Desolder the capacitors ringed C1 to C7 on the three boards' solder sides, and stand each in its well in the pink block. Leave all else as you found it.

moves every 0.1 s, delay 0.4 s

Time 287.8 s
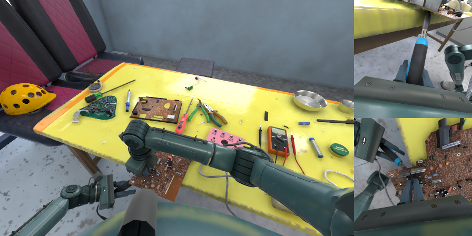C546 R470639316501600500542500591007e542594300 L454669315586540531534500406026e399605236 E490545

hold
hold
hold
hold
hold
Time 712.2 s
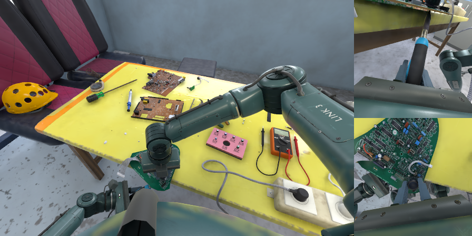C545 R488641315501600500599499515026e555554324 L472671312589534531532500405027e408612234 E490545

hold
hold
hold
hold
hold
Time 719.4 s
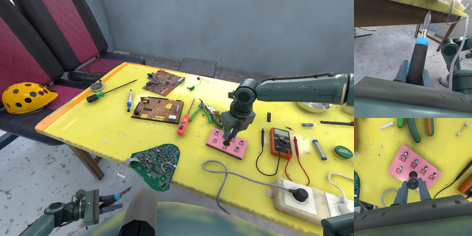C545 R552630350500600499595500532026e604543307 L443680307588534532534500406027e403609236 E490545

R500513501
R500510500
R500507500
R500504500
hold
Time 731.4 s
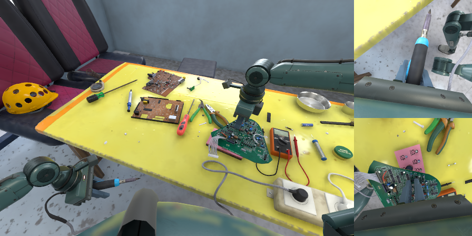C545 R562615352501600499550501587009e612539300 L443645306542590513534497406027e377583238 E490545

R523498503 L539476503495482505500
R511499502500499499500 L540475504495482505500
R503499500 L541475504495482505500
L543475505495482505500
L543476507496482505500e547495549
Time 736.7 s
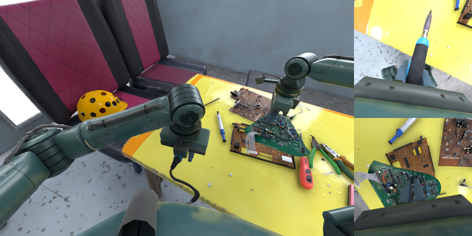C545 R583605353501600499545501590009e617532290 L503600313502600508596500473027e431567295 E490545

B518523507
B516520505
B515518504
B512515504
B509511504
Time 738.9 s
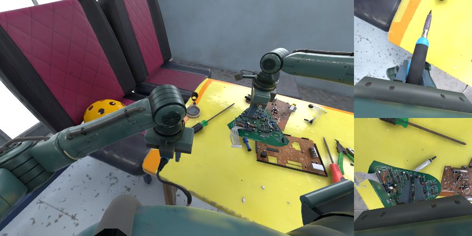C545 R573609358501600499535501594009e614536299 L498604309501600509599500484027e428571284 E477545

hold
hold
hold
hold
hold
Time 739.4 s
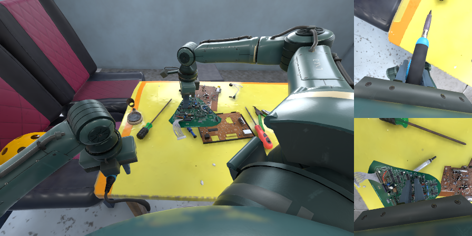C543 R511608379501600500492501600009e573535342 L463604303498600509596500526027e410570251 E458544

R495502497
R488505492
R478510486
R469514481
R464517477500499500500
R461519475
R462522478e466506509
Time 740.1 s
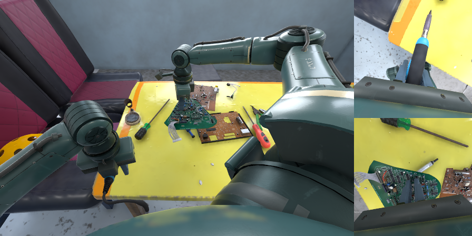C543 R505610377501600500491500600009e570536344 L462604303497600509596500528027e410570250 E458544

R465525484e464506507
R470529493
R477532499
R484529502
R491522502500499500500
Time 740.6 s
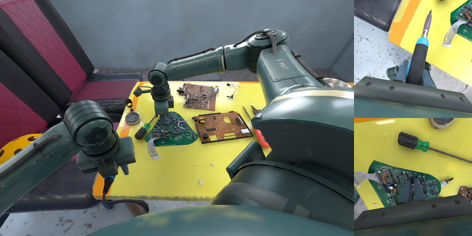C543 R483623365501600500490500599009e551539349 L462604303497600509596500528027e410570250 E458544

R497514502
R499508501
hold
hold
hold
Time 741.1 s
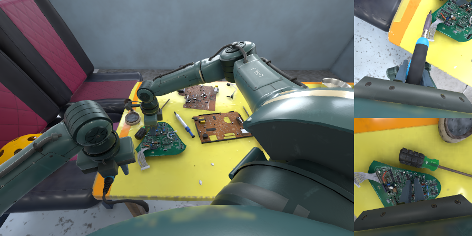C543 R476636365501600500489500599009e541546349 L462604303497600509596500528027e410570250 E458544

hold
hold
R501499500
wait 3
R500500499
R500502499
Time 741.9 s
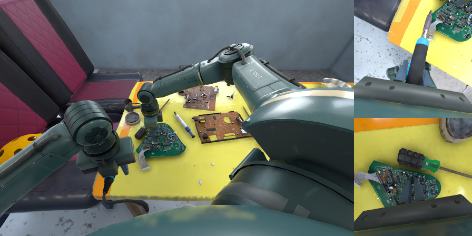C543 R476637365501600500489500599009e540547349 L462604303497600509596500528027e410570250 E458544

R500504500
R500504500
R500503500
R500503500
R500504500
R500504499
R500500500
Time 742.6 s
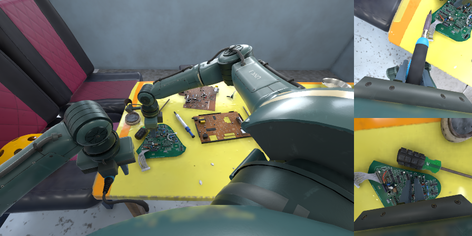C543 R476639365501600500489500599009e540548349 L462604303497600509596500528027e410570250 E458544

hold
hold
hold
hold
hold
R500500500500500500510
R500500500500500500507
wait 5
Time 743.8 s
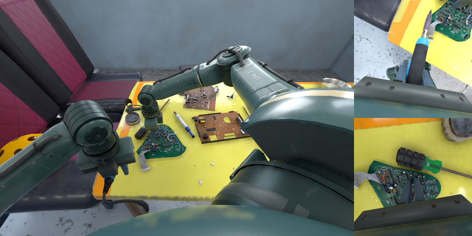C543 R476639365501600500489500599009e539548349 L462604303497600509596500528027e410570250 E458544

R500497499
R500492499
R502484501
R504477502500500500528
R512477505
R524483509
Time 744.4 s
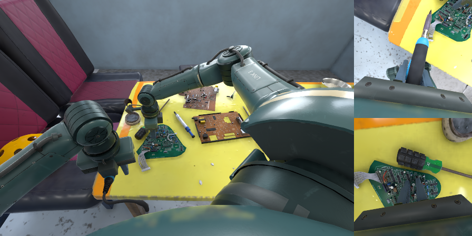C543 R476638365501600500489500599016e540547349 L462604303497600509596500528027e410570250 E458544

R537490515500499500500
R547496518500498500500
R552499520e541495491
R552500521500499500500e536495490
R552500521500498500500
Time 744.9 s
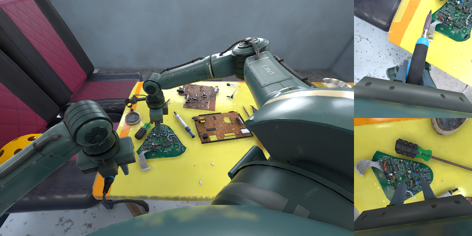C543 R486628369501600500489500599044e551543349 L462604303497600509596500528027e410570250 E458544

R553500521
R552500521500499500500
R548500519501499500500
R540500516501499500500
R527500511500499500500
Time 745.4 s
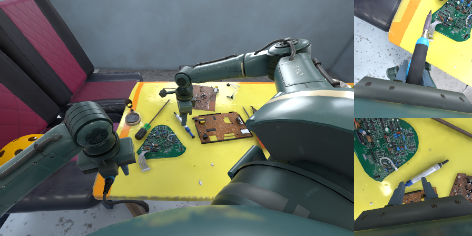C544 R517626378501600500486500599044e574540341 L465602301497600509596500528027e413569248 E458544

R515500506
R506500502
hold
hold
hold
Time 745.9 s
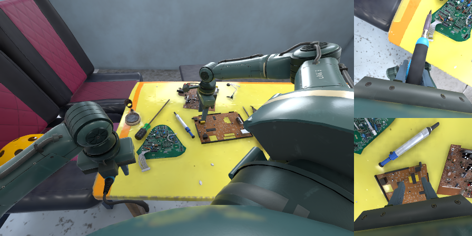C544 R535626385500600499484500599044e583540336 L465602301497600509596500528027e413568248 E458544

hold
R499500500
R498500500
R499500500
hold
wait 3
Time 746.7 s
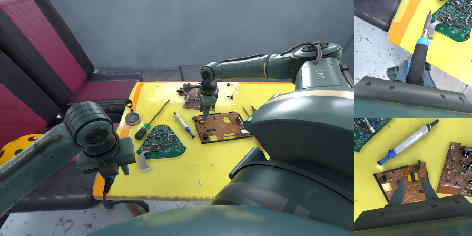C544 R535626385500600500484500599044e583540336 L465602301497600509596500528027e413568248 E458544

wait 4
R500503500
R500507500500500499500
R500513499
R501517499499499499500
R501517500499499499500
R500516500
R500514500500500499500
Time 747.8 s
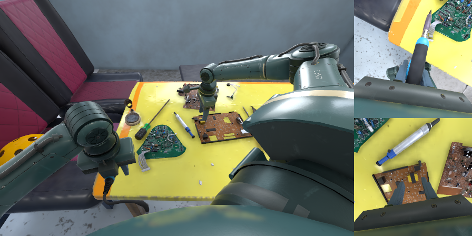C544 R535629385501600500484501599044e582541337 L465602301497600509596500528027e413568248 E458544

R500511500e493500504
R500507500
R499503501
R500502500
hold
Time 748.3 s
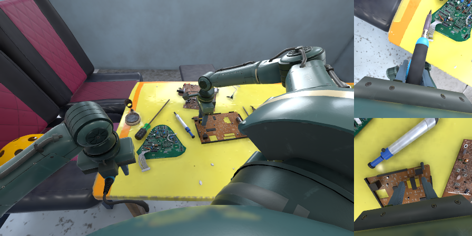C544 R536638384503600498483502599044e578543339 L465602301497600509596500528027e413569248 E458544

hold
R500500500500500500460
R500500500500500500460
R500500500500500500460
hold
hold
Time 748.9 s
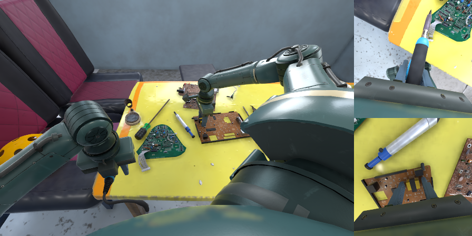C544 R536638385503600498483502599044e577542339 L465602301497600509596500528027e413568248 E458544

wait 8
R500496500
R500491500
R499482500
R497475499
R491468497
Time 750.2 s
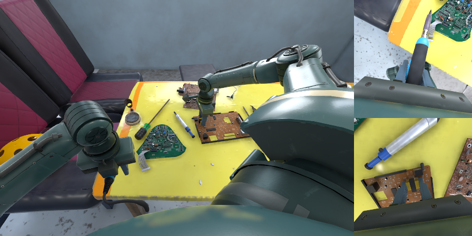C544 R536638385503600498483502599029e577542339 L465602301497600509596500528027e413568248 E458544

R484465495
R477462494
R472463492
R469462491
R468462491
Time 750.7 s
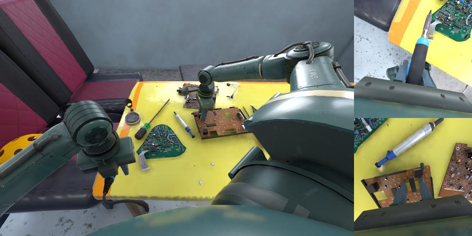C544 R533626384502600499483501599029e581539338 L465602301497600508596500528027e413568248 E458544

R468462491e484487507
R469462491
R470464492
R474469493
R480476494
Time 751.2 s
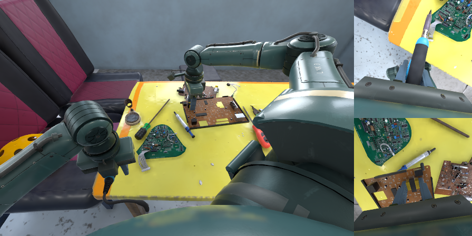C544 R517606380502600499483501599029e576534340 L465602301497600508596500528027e413568248 E458544

R488484496
R494492498
hold
hold
R501500500499500499500
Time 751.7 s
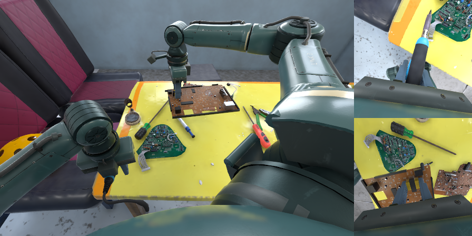C543 R500592378502600499483501599029e566531345 L462603303497600509596500528027e410570250 E458544

hold
hold
B500500499
B500499491
B499497476
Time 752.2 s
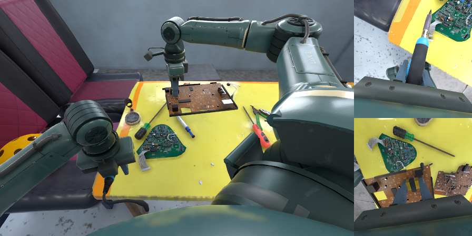C543 R499591378502600499483501599029e565531345 L462603303497600509596500528027e410570250 E458544

R501499500 B498494459
B497492445
B497491436
B497491432
B497491434
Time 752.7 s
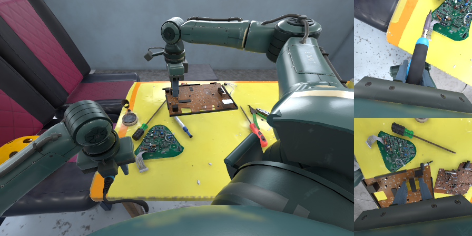C543 R502591378503600499485502599029e567531345 L463604303498600509596500527027e410570251 E458544

B497492441
B497494452
B498496467
B500498483
B501498490
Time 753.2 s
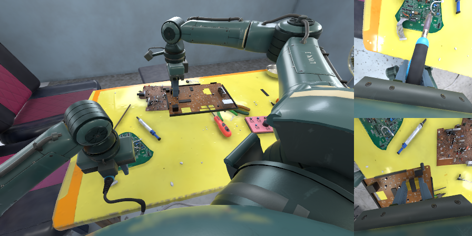C544 R502590372502600499487502599029e567530337 L462603298498600508597500524027e408569247 E458544

B504497482
B506494465
B509491449
B511488439
B512487433
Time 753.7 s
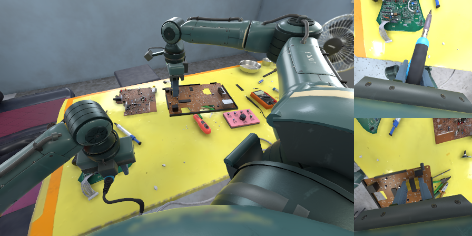C543 R500590380502600499484502599029e566530347 L462602305498600508596500527027e409569254 E458544

B511488433
B510489438
B509490447
B507493460
B504496476
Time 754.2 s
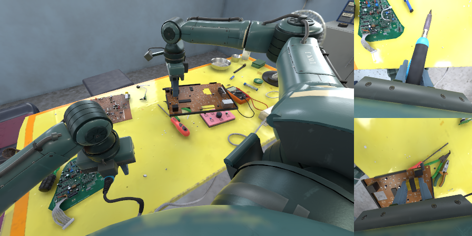C544 R505592380502600499487502599029e569532345 L465604306498600508597500525027e411571254 E458544

hold
hold
hold
hold
hold
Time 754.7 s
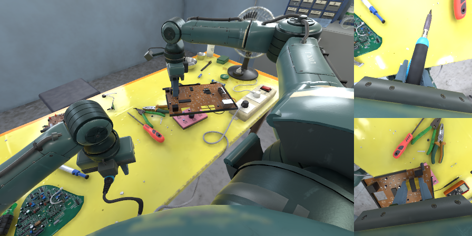C544 R499592383502600499484502599029e565532350 L461604308497600508596500527027e408571255 E458544

E505500
E526502
E558505
E591509
E614511
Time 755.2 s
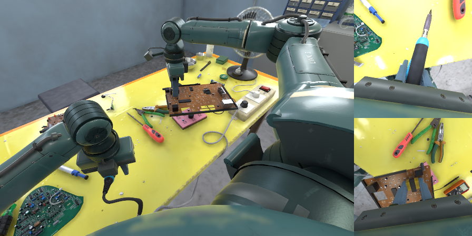C544 R498592383502600499483502599029e564532350 L461604307498600508596500528027e408571255 E458544

E620512
E608510
E579507
hold
hold
